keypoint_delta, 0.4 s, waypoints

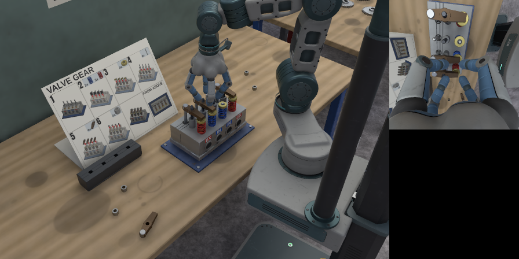R 36 775 1029, 0 100 0, 12 0 -99, 40, tips 0 -29 157, 29 0 157, 0 29 158, -29 0 158. Base. Camera 996, -1 67 75, 100 1 0

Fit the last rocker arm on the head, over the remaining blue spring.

R430533368493499494505499505i500500500m500500500r500500500 B500500500
